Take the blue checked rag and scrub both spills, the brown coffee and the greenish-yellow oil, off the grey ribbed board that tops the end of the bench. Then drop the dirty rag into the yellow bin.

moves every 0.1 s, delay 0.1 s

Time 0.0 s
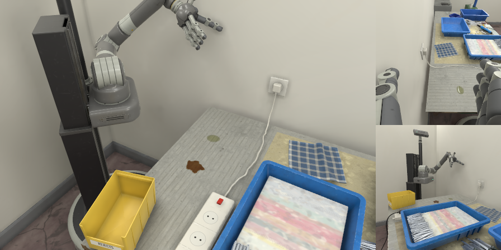C537 R521608563575550456448502415152t500408676i530590678m500590678r470590678e394637602

hold
Ri500503499r500503499
Ri500513494r500513494
Ri500520490r500520490
Ri500528483r500528483
Ri500522485r500522485
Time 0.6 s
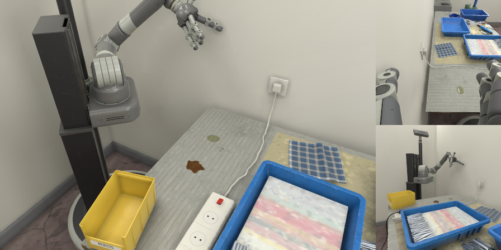C537 R521608563575550456448502415152t500408676i530605671m500590678r470605671e394637602

R500500500i500512491r500512491
Ri500506494r500506494
hold
Rt500501500m500499500
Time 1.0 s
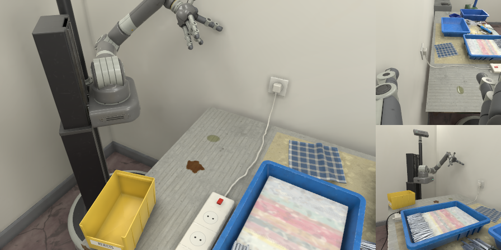C537 R521608563575550456448502415152t500407676i530621660m500590678r470621660e394637602

R501501497499499501500t500509500m500491500
R503503493497499502500t500512500m500488500
R508506489493497504500t500511500m500489500
R514510485489495506500t500509499m500490499
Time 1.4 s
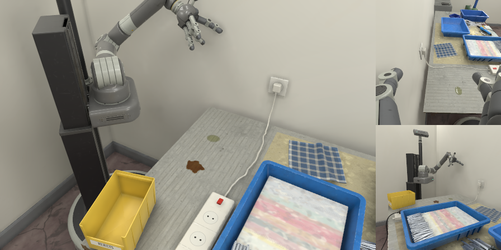C537 R522609560574550455450496413136t500418676i530619662m500578679r470619662e395636602

R517512482487494508500t500508499m500489499
R518512481487493509500t500507499m500489499
R518512481487493509500t500506500m500488500
R518513481487492509500t500507500m500487500
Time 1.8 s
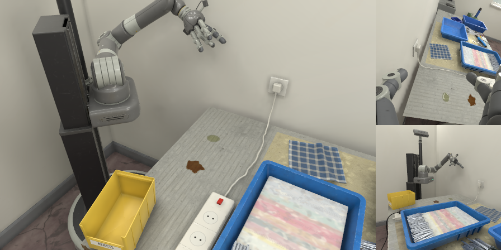C537 R530615552572550452461472412115t500427676i530619662m500565678r470619662e399632603

R518513481487492510500t500508500m500487500
R518512480487492510500t500509500m500488500
R519512481488491510500t500509500m500488500
R518511481489491510500t500509500m500488500
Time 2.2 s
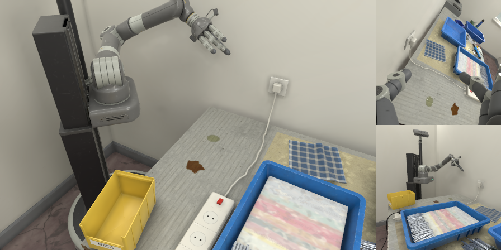C537 R539620544570552451479450416091t500435676i530619662m500550678r470619662e404625604

R518511481489491510500t500509500m500489500
R518512481489490511500t500510500m500495500
R519512481490490511500t500510500m500496500
R519511481490490511500t500510500
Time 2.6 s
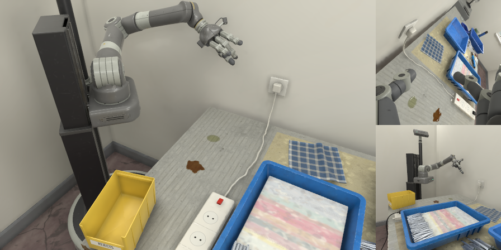C537 R546625536568555452498436423073t500444676i530619662m500541678r470619662e409616604

R518511481491490511500t500511500
R518511482491489510500t500507500m500499500e521473494
R519511482491488510500t500507499i500504497m500486498r500504497
R519511482492489511500t500503500i500506495m500499500r500506495
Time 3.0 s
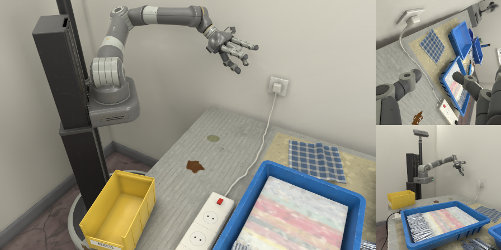C537 R554630528566559455521427435061t500454676i530619662m500539678r470619662e418604602

R518511482492489511500t500507499i500504496m500493499r500504496
R518512482492488511500t500503500i500503497m500506501r500503497
R519512482493487510500
R520511483494487510500i500505496r500505496
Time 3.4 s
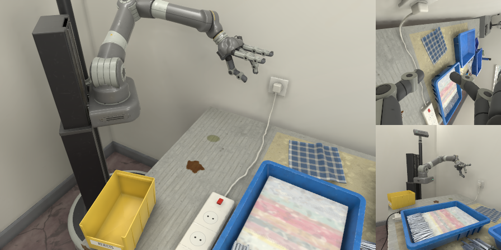C537 R562636520563565458544425451052t500459675i530621660m500535678r470621660e430589596

R519511483494487510500
R519512483494487510500i500503497r500503497
R519512483494486510500
R520512483494486510500
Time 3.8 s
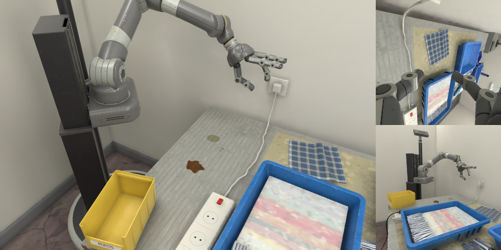C537 R571641513560571464564430469055t500459676i530625657m500538678r470625657e443576586

R520512483494486509500
R520513483495485509500e529484470
R520513483496485508500e529486469
R521513484496485508500e529488469
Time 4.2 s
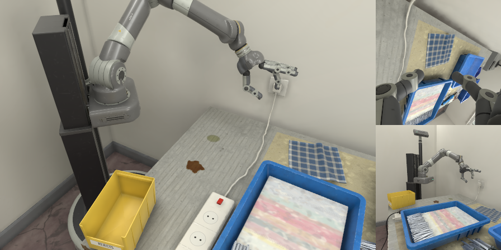C537 R580647506557577471579439492055t500459676i530625657m500538678r470625657e456567573

R521514484495485508500
R521515484495484507500
R522515484496484507500
R522515484496484507500
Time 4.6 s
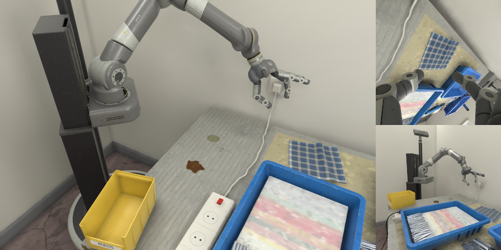C537 R591655498553582478585450519055t500459676i530625657m500538678r470625657e473564556

R522517484496484506500
R523517485496484505500
R523517484496483505500
R523519484495483504500
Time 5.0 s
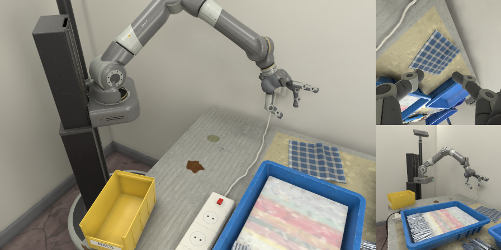C537 R600661492550585484582459540055t500459676i530625657m500538678r470625657e482566547

R524521485495483503500
R524521486495483503500e525520475
R524522486495483503500
R524524487495484502500
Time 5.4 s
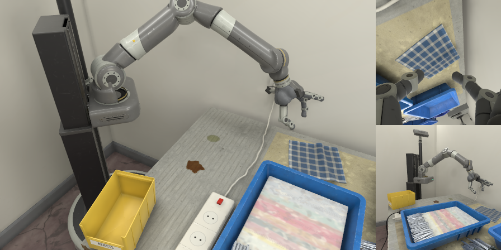C537 R611670486548587490571469563055t500459676i530625657m500538678r470625657e494573535

R524525487494484501500
R523527487493483500500
R523528489493483500500
R523530490492484499500
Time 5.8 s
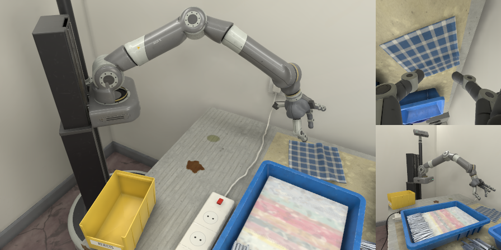C537 R621682480547588494552478582055t500459676i530625657m500538678r470625657e503584523

R522531493492484498500
R520533495491485498500
R517531496491487498500
R514527499492489498500
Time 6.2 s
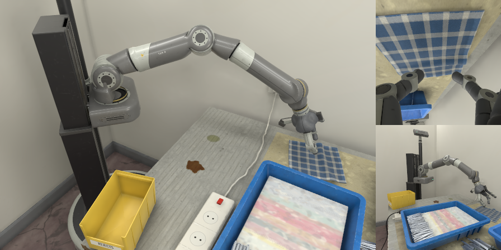C537 R631695477550587494531489594055t500459676i530625657m500538678r470625657e510598515

R511520502494491498500e505520498
R507513503496495498500
R504507503498498499500
hold
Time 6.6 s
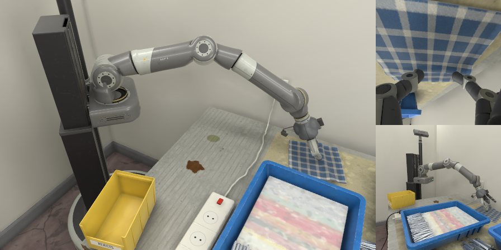C537 R635703478552585493520496598055t500459676i530625657m500538678r470625657e512607513

hold
hold
hold
R500502500
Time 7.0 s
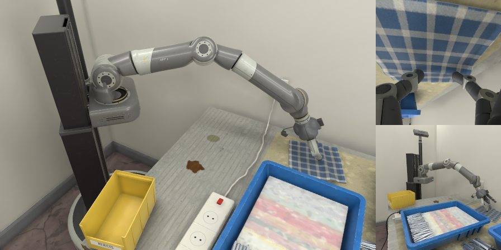C537 R635703478552585493520496598055t500459676i530625657m500538678r470625657e513608513

R500504500
R500505500
R500505500
R500505500
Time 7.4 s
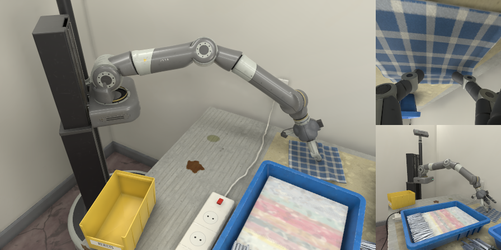C537 R635705478552585493520496598055t500459676i530625657m500538678r470625657e513609513

R500505500
R500506501
R500506501
R500506500
